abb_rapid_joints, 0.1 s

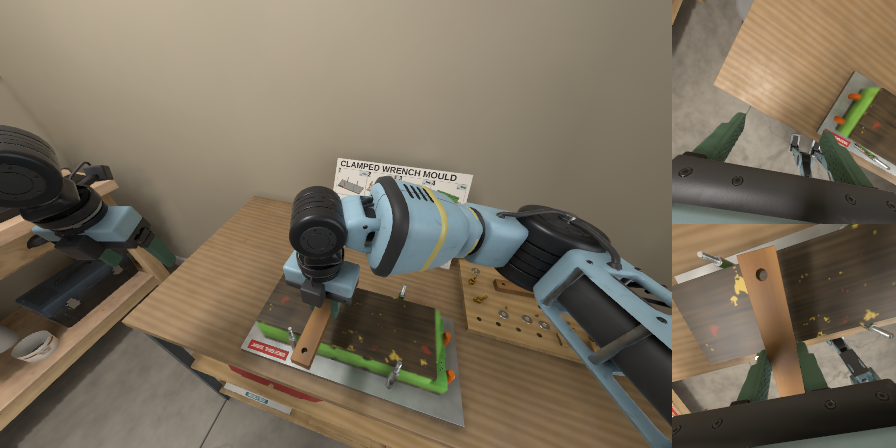R joints 101 10 -82 106 85 -99 115, 376 22 192, 0 -1 -100, -34 -94 1, 31. L joints 98 72 -63 121 86 -98 47, 426 359 269, 21 1 -98, 1 -100 -1, 90. Torso joints 472. Base. Head 0 40. Camera 154 1 582, 77 0 -64, 0 -100 0
T_ROB_R: MoveAbsJ [100.9,10.3,-81.8,105.7,85.2,-98.9,114.6], vmax, fine, tool0;
T_ROB_R: g_MoveTo 31.0;
T_ROB_L: MoveAbsJ [97.6,71.9,-63.4,121.1,86.4,-98.4,47.4], vmax, fine, tool0;
T_ROB_L: g_MoveTo 90.4;
Set_torso [472.4];
Set_base [0.0,0.0,0.0];
Set_head [0.1,40.0];

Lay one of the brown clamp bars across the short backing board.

T_ROB_R: MoveAbsJ [100.7,6.1,-82.1,102.5,84.4,-98.3,111.9], vmax, fine, tool0;
T_ROB_R: g_MoveTo 0.1;
T_ROB_L: MoveAbsJ [97.7,71.9,-63.4,121.1,86.5,-98.4,47.5], vmax, fine, tool0;
Set_base [-0.1,0.0,0.0];
